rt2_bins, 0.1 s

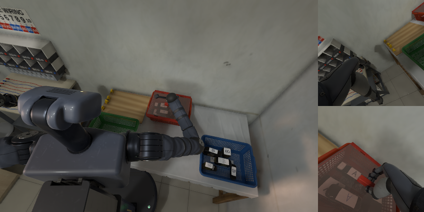R 545 -359 869, 0 -1 -100, 98 -22 0, 12, tips 16 33 124, 23 59 125, 7 59 125, -10 43 55, -22 42 50. L 360 411 1073, 0 0 -100, -98 20 0, 96, tips 15 12 123, 21 -106 124, 4 -106 125, -13 -107 122, -28 -104 102. Base. Camera -150 -250 1780, 60 -2 -80, -1 -100 2

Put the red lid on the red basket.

0 125 129 128 128 128 128 255 128 128 128 128 128 128 128 128 128 128 128 128 128 128 128 128 128 128 128 128 128 0 128 128 128 128 128 128 128 128 128 128 128 128 128 128 128 128 128 128
